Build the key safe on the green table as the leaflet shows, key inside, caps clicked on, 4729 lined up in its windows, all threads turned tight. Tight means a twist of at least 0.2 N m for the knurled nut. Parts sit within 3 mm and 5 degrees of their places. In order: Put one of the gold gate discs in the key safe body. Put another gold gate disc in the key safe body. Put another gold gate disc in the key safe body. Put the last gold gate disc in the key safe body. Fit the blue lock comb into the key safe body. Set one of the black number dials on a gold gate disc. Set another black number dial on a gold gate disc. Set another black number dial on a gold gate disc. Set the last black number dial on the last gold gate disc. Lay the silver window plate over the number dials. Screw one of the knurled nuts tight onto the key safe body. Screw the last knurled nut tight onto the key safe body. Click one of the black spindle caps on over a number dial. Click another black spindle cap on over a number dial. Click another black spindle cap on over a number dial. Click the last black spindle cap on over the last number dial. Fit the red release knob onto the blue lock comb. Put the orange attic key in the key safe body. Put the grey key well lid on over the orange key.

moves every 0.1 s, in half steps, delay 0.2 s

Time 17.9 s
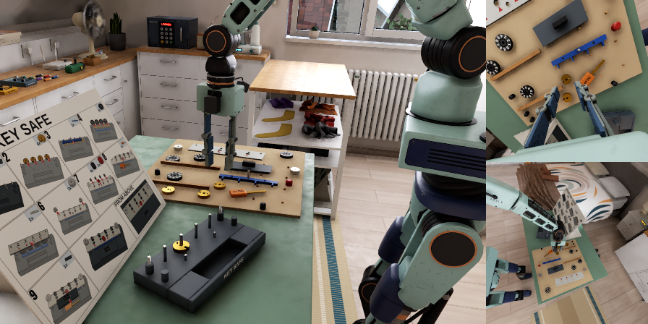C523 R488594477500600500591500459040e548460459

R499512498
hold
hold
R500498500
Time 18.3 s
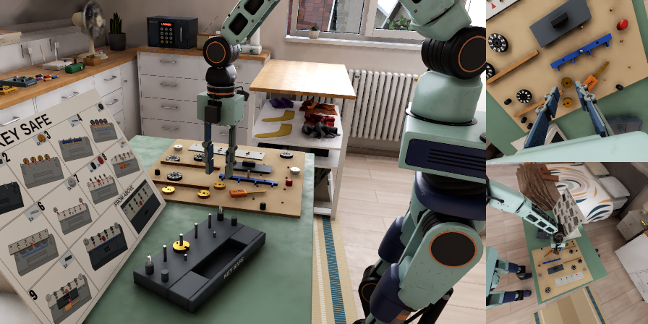C523 R488598477500600500591500459040e545463460

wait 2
R502518503
R503534505498498501500
R502538503
R502530503
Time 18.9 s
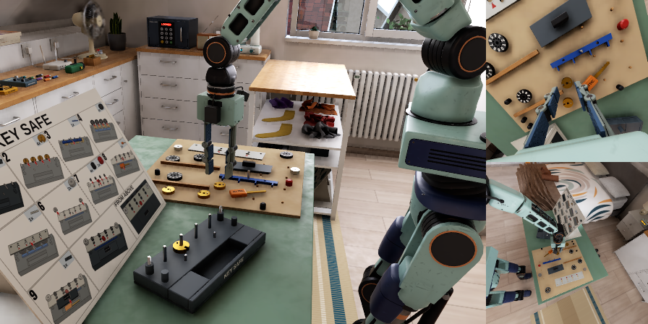C523 R489599477500600500591500460040e544464460

R500520500
R500514500
hold
hold
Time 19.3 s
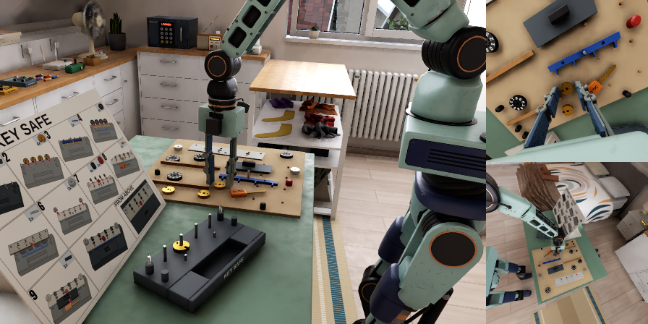C523 R489606478500600500592500460040e541467461

hold
hold
R500500500500500500480
hold
hold
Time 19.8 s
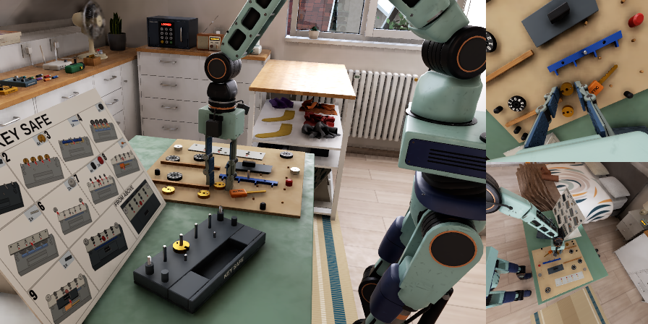C523 R489607478500600500592500460040e541468461

hold
hold
hold
hold
